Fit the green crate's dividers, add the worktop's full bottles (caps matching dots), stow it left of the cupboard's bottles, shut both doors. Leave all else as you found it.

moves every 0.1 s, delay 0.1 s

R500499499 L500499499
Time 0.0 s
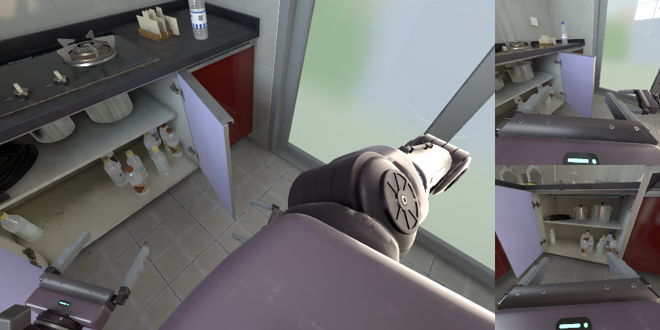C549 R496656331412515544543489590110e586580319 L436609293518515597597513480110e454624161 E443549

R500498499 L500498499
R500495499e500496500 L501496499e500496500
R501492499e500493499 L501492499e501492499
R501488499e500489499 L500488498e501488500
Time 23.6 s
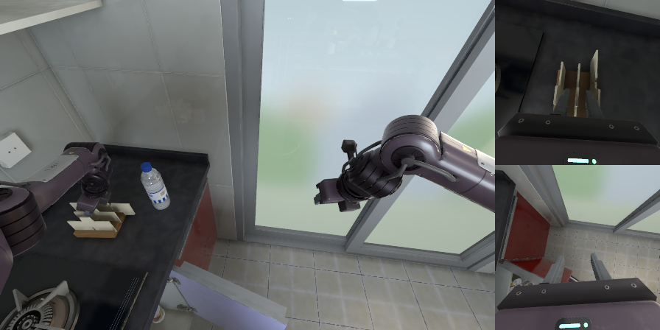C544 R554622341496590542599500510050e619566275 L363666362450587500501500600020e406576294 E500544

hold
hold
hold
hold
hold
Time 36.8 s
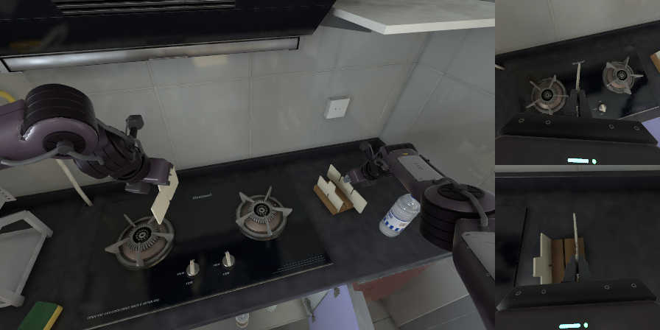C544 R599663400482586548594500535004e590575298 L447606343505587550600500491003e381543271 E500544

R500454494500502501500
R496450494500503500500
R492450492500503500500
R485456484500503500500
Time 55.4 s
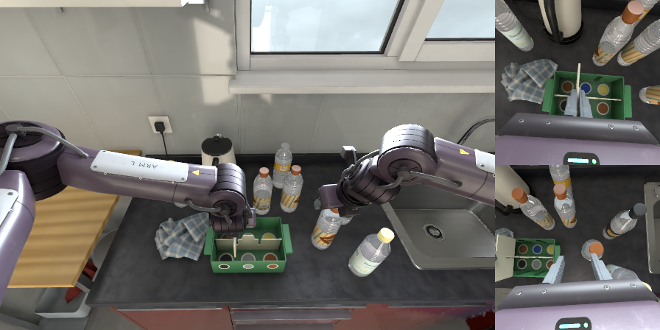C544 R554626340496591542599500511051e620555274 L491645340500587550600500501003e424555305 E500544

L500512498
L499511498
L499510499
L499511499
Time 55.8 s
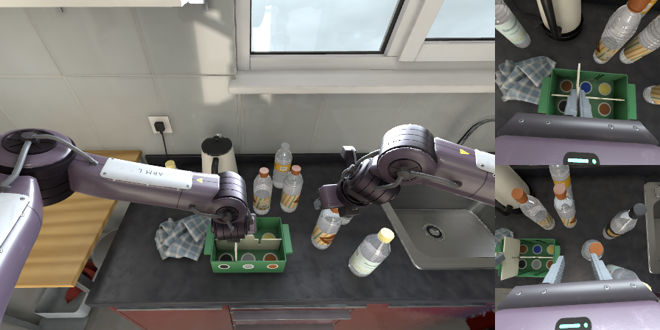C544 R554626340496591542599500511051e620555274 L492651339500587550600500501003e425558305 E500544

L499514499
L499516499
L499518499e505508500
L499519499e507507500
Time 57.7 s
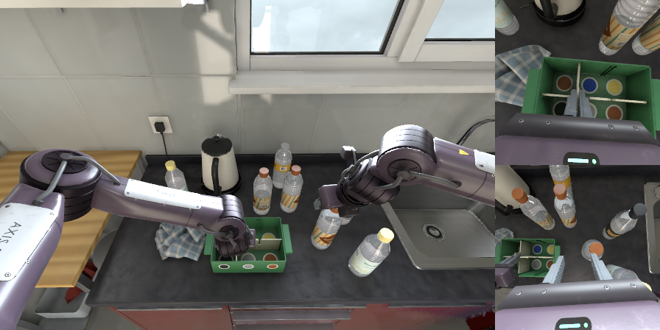C544 R554626341496591542599500511051e620555274 L492668340499587550600500501003e428566306 E500544

hold
hold
L499498499
L499486499
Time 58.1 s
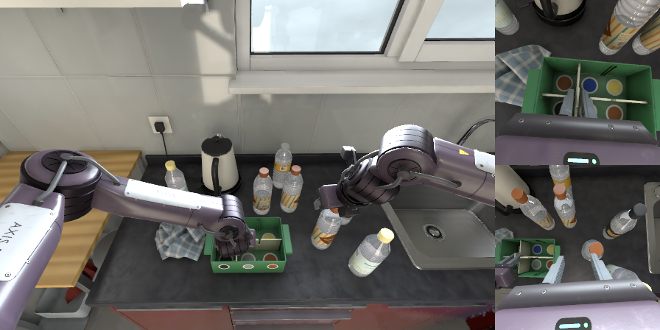C544 R554626340496591542599500511051e620555274 L492668340499587550600500501014e428566306 E500544

L499472498500500500506
L489465498
L475463499499501500507
L464465500498502500500
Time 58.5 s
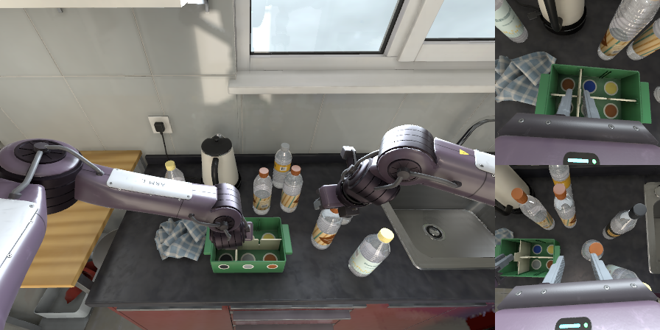C544 R554626340495591542599500511051e620555274 L486654339500587549600500500027e419558304 E500544

L458468500498503500508
L458470500498503500500e456476475
L458470500497503500508
L459470500497503500500
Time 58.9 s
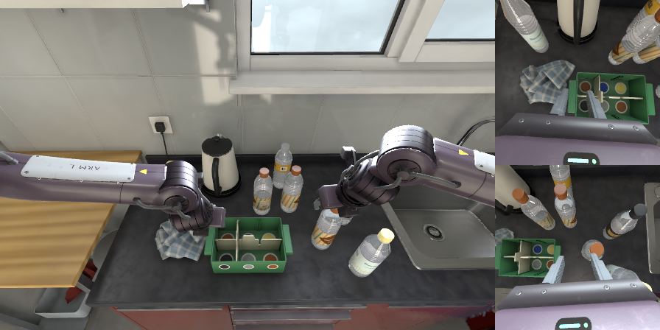C544 R555626340496591542599500511051e621555274 L468641340502589546600500496043e400548293 E500544

L459470500498503500505
L462473499498502501500
L467477499498502501500
L477484500
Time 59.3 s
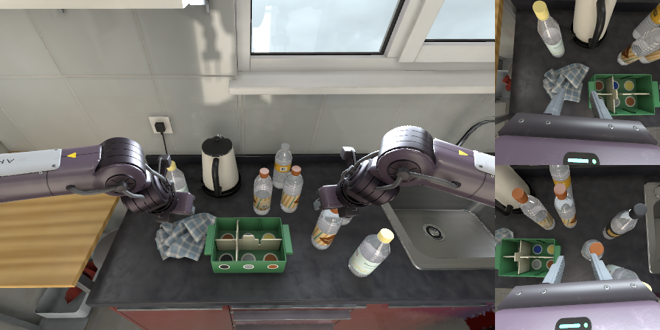C544 R555626341496591542599500511051e621555274 L452629340504590543600500491048e386545278 E500544

L486490500499501500500
L493494500
L498497499500500500503
L500499499
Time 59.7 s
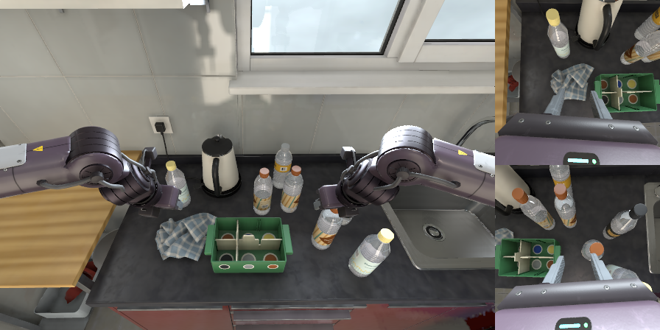C544 R555626341496591542599500511051e621555274 L448626340504591542600500490048e383544274 E500544

hold
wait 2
B500500499
B501498495
B502495490
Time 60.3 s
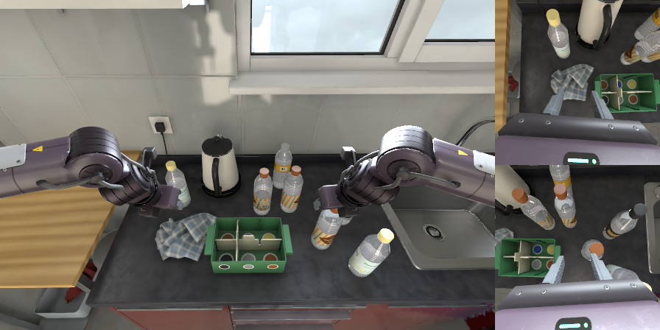C544 R555626341496591542599500511051e621555274 L448626340504590542600500490051e383545275 E500544

B502493483
B503490477
B504488471
B505485465
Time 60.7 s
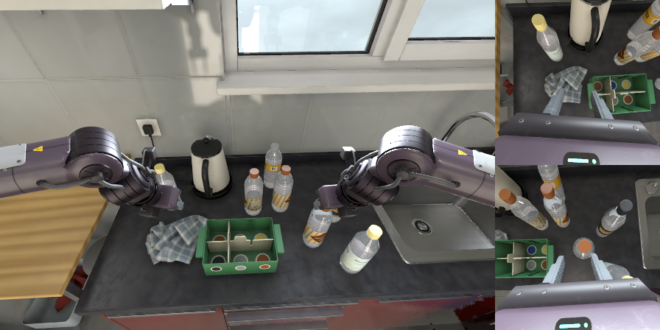C544 R555626341496591542599500511051e623555273 L448626340504590542600500490051e385545276 E500544

B506483460
B507481455
B507479449
B507476444
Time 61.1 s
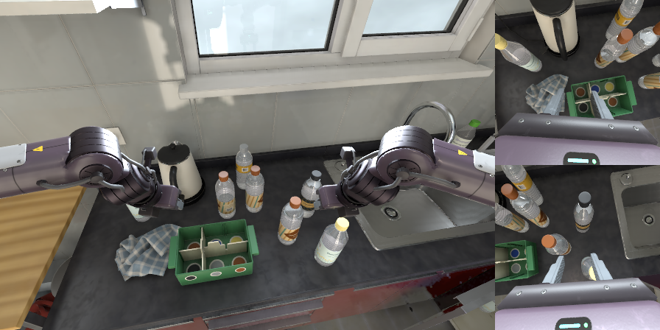C544 R555626341496591542599500511051e623555272 L448626340504590542600500490051e386544277 E500544

B508474440
B509473436
B509472433
B509470429
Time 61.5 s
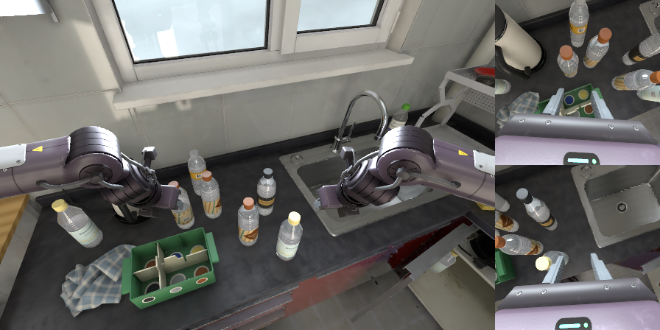C544 R555626340496591542599500511051e624555271 L448626340504590542600500490051e386544278 E500544

B509468426
B510467423
B510466421
B510466420
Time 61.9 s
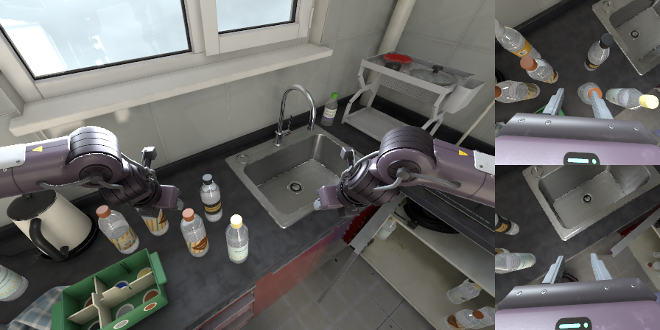C544 R555626340496591542599500511051e625555271 L448626340504590542600500490051e387544278 E500544

B510465419
B510465418
B510465417
B510465417
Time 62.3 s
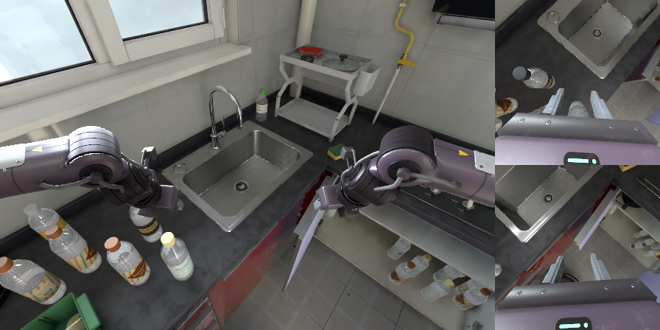C544 R555626340496591542599500511051e625555270 L448626340504591542600500490051e387544278 E500544

B510465418
B510465420
B510466421
B510468424
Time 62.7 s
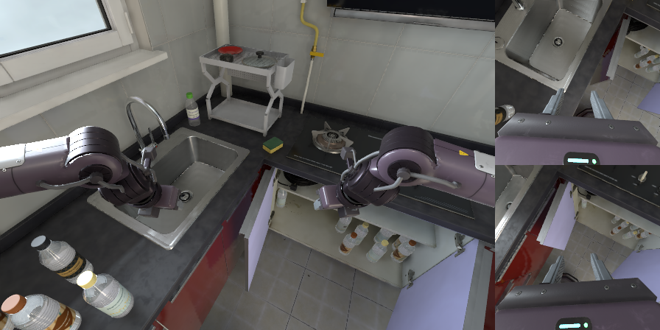C544 R555626340496591542599500511051e624555270 L448626340504591542600500490051e386544278 E500544

B509469426
B509469428
B509471431
B509473436
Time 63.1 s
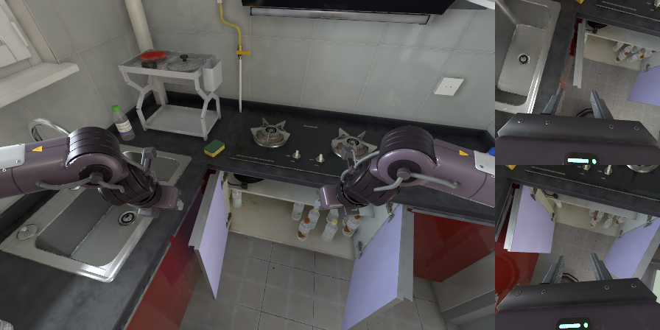C544 R555626340496591542599500511051e624555271 L448626340504590542600500490051e386544278 E500544

B508475440
B507476444
B507478449
B507480454
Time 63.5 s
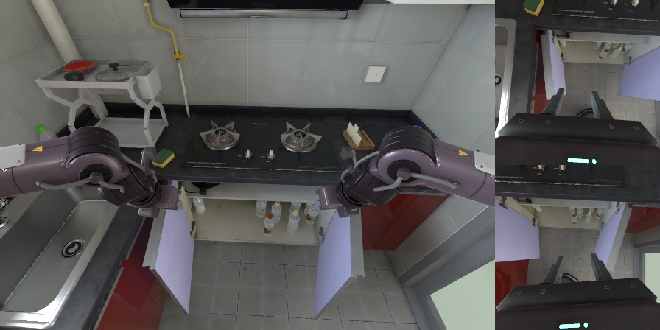C544 R554626340496591542599500511051e623555272 L448626340504591542600500490051e385544277 E500544

B506483459
B505486465
B504488471
B503490476
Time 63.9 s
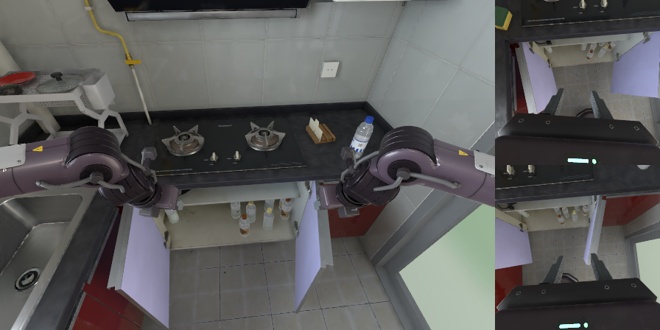C544 R554626340495591542599500511051e621555273 L447626340504590542600500490051e383544276 E500544

B503492482
B502495488
hold
B502501496
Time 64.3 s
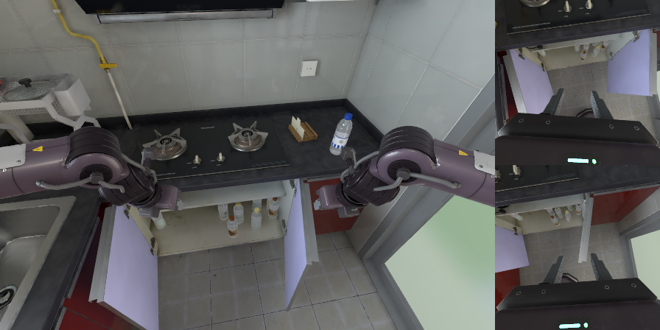C544 R554626340495591542599500511051e620555274 L447626340504590542600500490051e382544274 E500544

B506506491
B511511482
B516516473
B521521465
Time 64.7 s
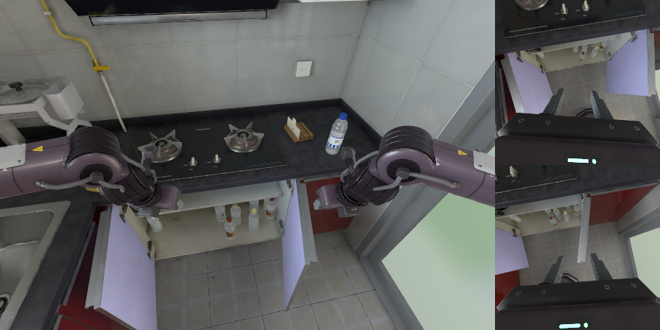C544 R554626341496590542599500511051e620555275 L448626341504590543600500490051e382545278 E500544

B526525457
B530528450
B534532444
B538535438
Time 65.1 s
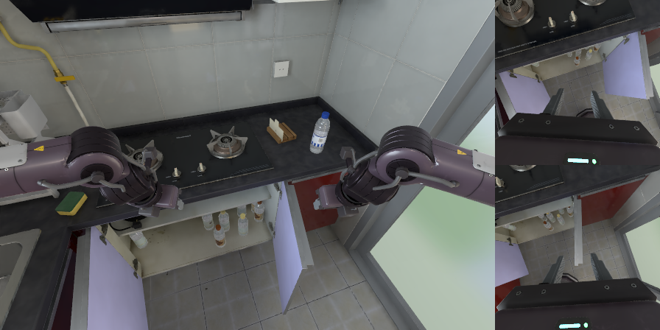C544 R555626341496591542599500511051e620555274 L448626341504590542600500490051e382545280 E500544

B542538433
B544540429
B546541425
B548542422
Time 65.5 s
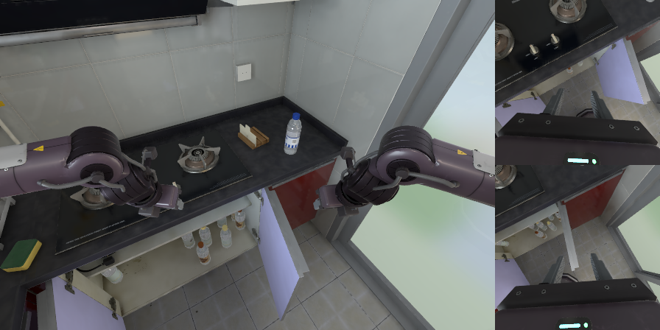C544 R555626341496591542599500511051e620555273 L448626341504590542600500490051e383545281 E500544

B549543421
B549544421
B549544421
B548543423
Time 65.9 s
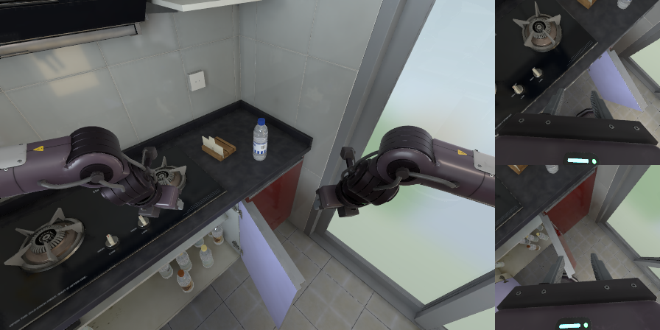C544 R555626341496591542599500511051e620555273 L448626340504590542600500490051e382545281 E500544

B547541425
B545540428
B542538432
B538535437
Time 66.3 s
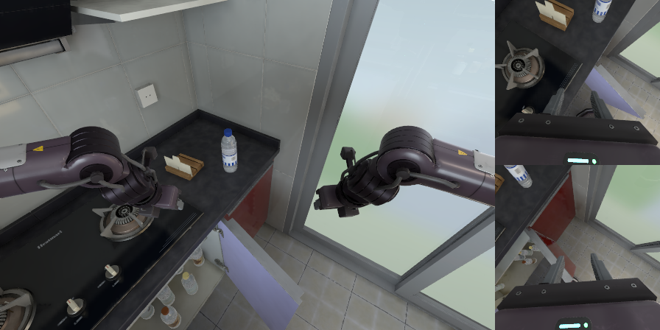C544 R555626341496591542599500511051e620555273 L448626340504590542600500490051e383544279 E500544

B535532443
B531529449
B526525457
B521521464
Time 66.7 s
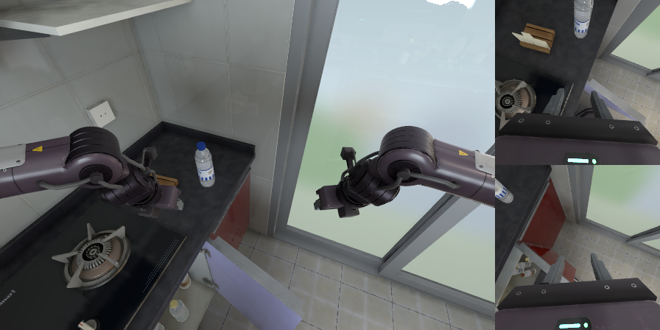C544 R555626340496591542599500511051e621555273 L448626340504590542600500490051e383544277 E500544

B516516472
B511511480
B506506489
hold
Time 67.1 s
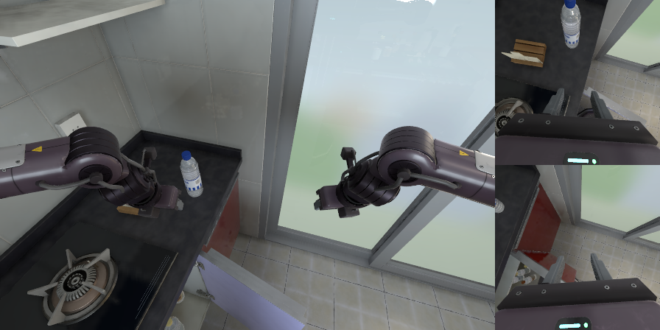C544 R555626340496591542599500511051e621555273 L448626340504591542600500490051e383544274 E500544

hold
hold
hold
hold
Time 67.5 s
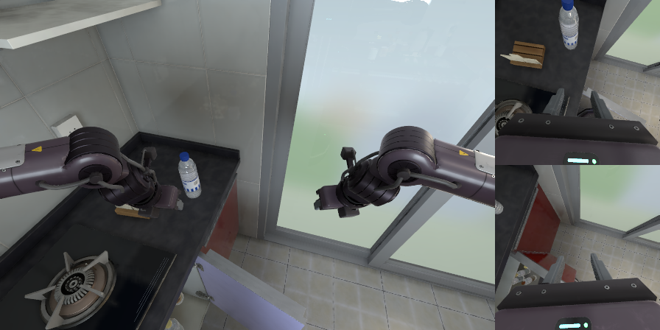C544 R555626341496591542599500511051e620555274 L448626340504590543600500490051e383545275 E500544

hold
hold
hold
L493502503500495500497
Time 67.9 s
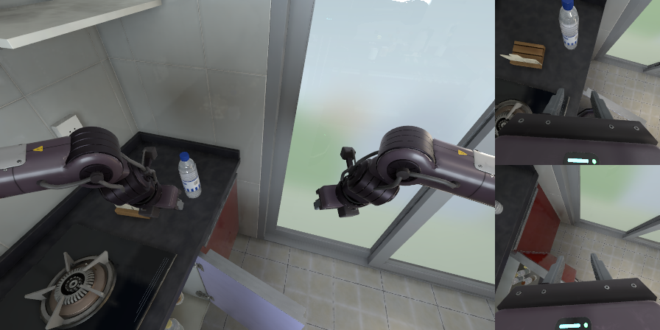C544 R555626341496591542599500511051e621555274 L448626340504590542600500490051e383544274 E500544

L485506509501489500500
L480509512501486501500
L477510514501484501500
L476510514501483501497
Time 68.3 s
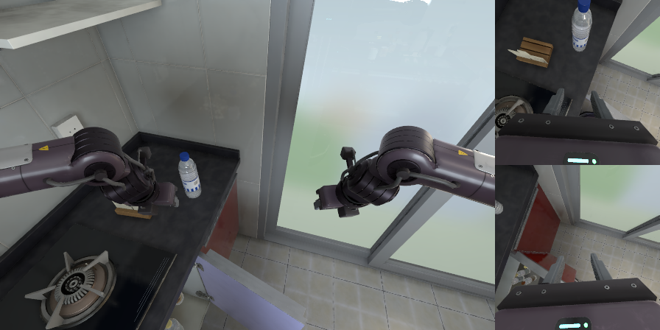C544 R555626341496591542599500511051e620555274 L441629345496590543600501507048e384546276 E500544

L475510513501482501497
L476509513501482500500
L476509513501483501500
L476510513501483501500
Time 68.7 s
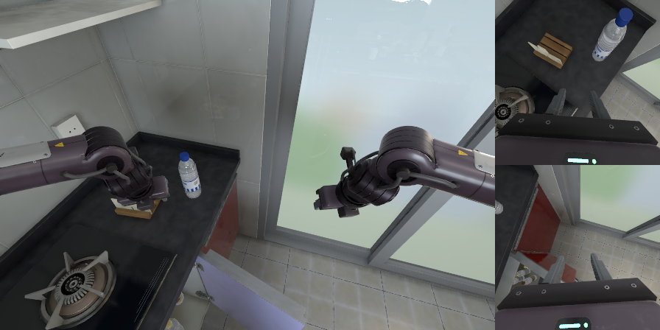C544 R555626341496591542599500511051e620555274 L431633351486590542595501531045e385547279 E500544

L476510513501483501497e510502512
L476509513501483501500e510502511
L477509513502483501500e511503512
L477510513501483501500e513506514
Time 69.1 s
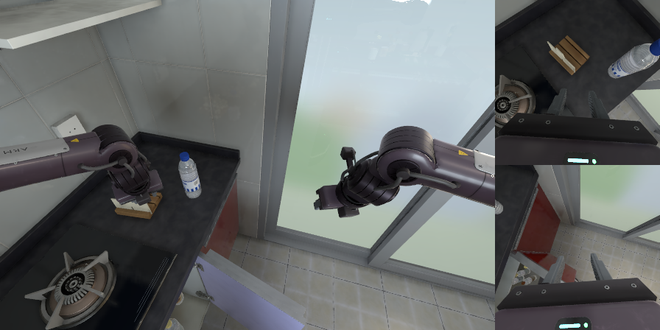C544 R555626340496591542599500511051e621555274 L419639358472589537581501558042e390549284 E500544

L477509513501483501497e514506514
L477509512501483501500e514508514
L477509512501483501500e515510513
L477510512501483500500e516510514
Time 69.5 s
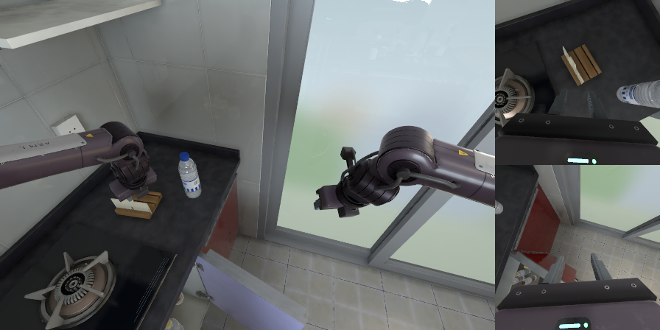C544 R555626340496591542599500511051e621556274 L408644364462588529563502578039e395553290 E500544

L477509512501483500497
L477509513502483501500
L478510512501483501500
L479509511501484501500
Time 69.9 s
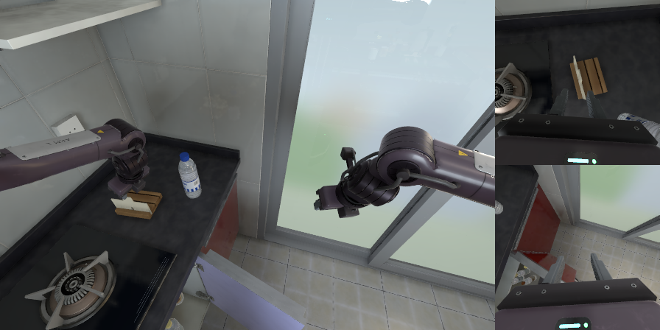C544 R555626340496591542599500511051e621555274 L398649370455587519540501592036e404558296 E500544

L482508509501484501500
L485507507501486501500
L488507505501490501497
L491507503501494501500
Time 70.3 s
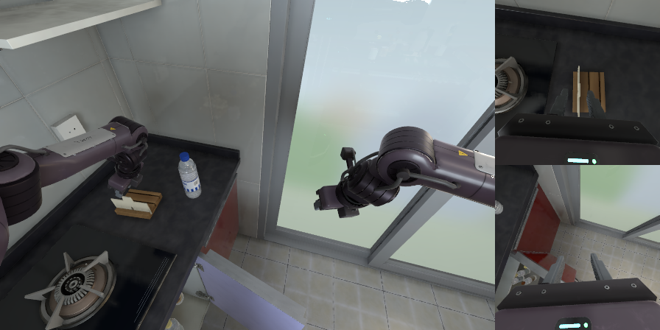C544 R555626340496591542599500511051e621555273 L390653374451587509518500598036e415564301 E500544

L494507502
L497504500
hold
hold
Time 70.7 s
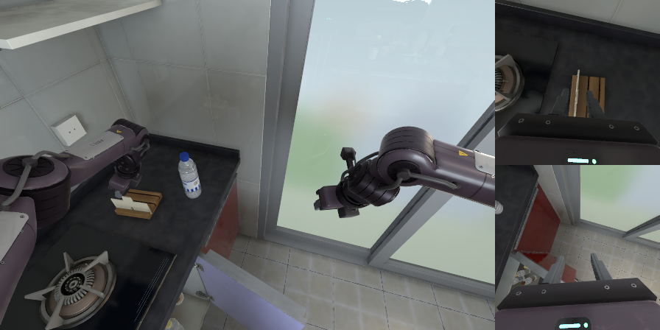C544 R555626340496591542599500511051e621555273 L388656376450587508515500599033e418567302 E500544

L500498498
hold
L500499498
hold
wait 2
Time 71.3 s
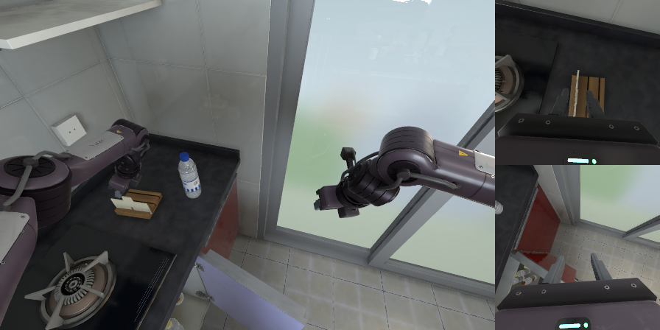C544 R555626340496591542599500511051e621555274 L388656376450586508515500599033e418567302 E500544

hold
L500499496
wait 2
L500498497
hold
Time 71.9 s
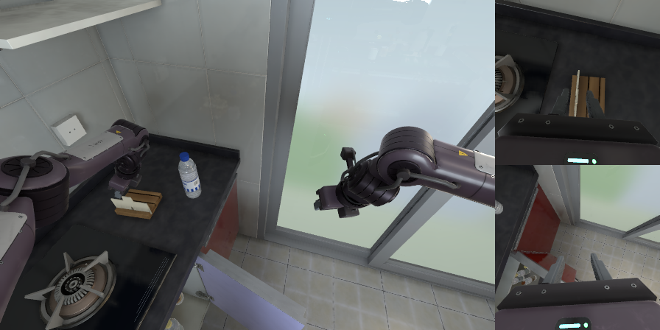C544 R555626340496591542599500511051e621555274 L388656376450586508515500599033e418567302 E500544

L500499497
L500506497500500500490
L499519498
L499526498500501499487
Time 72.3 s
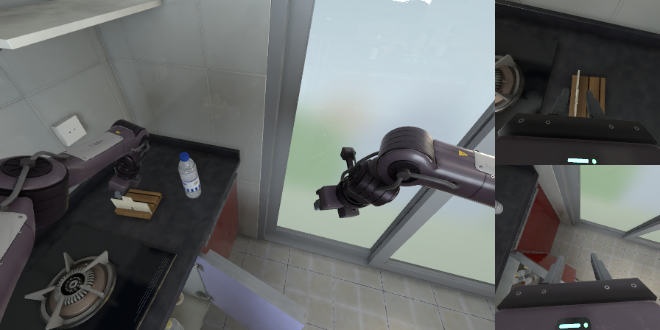C544 R555626340496591542599500511051e621555274 L388658376450587508515500599033e420570303 E500544

L500526498
L500517498
L502506497
L501499496
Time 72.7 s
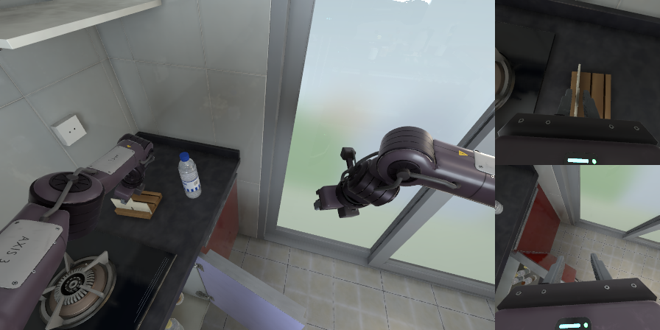C544 R555626340496591542599500511051e621555273 L387668376451587508516500599020e428577303 E500544

hold
L499498495500500500480
L500498496
hold
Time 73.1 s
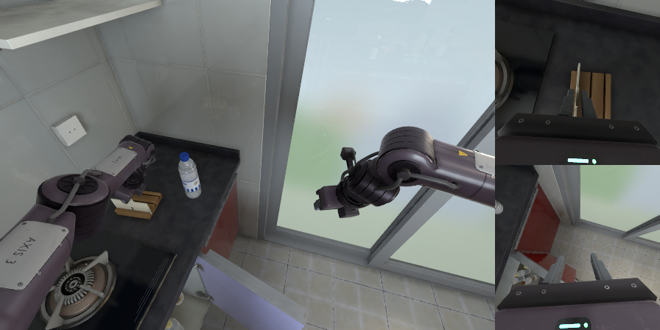C544 R555626340496591542599500511051e621555274 L387668376451587508516500599004e430578303 E500544

hold
hold
hold
hold
L500487495
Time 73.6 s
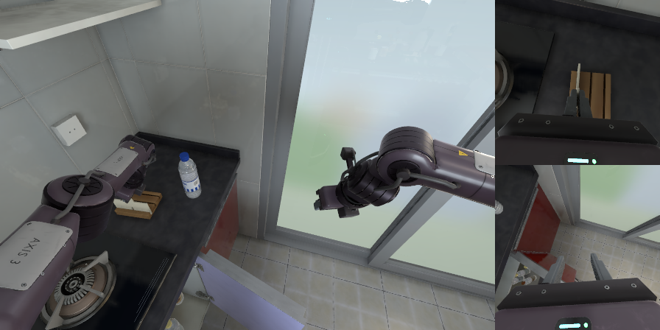C544 R555626340496591542599500511051e621555274 L387668376451587508516500599003e430578303 E500544

L501475495
L504474492500504500500
L511480489500509500500
L515481489500511500500
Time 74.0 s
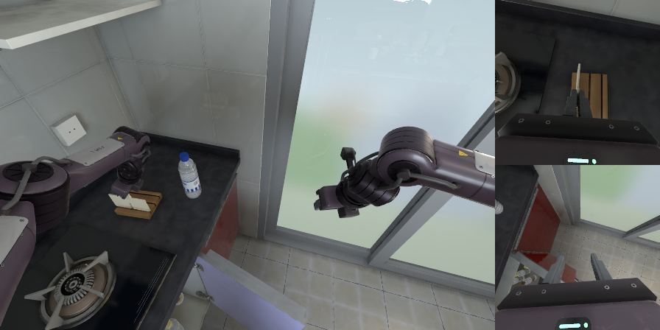C544 R555626340496591542599500511051e621555273 L390659374451587511522500597003e412566300 E500544

L519479488500514500500
L523478486500517500500
L524477485499518500500e478480488
L524477485499518500500e483482488
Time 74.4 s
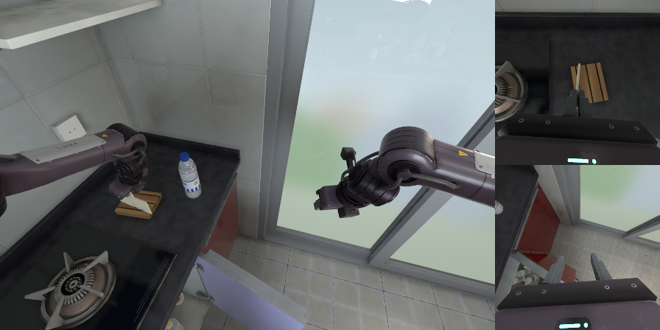C544 R555626340496591542599500511051e621555274 L399649369455587523546500589003e400556293 E500544

L524478485500518499500e483484488
L524478485500518499500
L524478485500518500500
L525478485499518500500
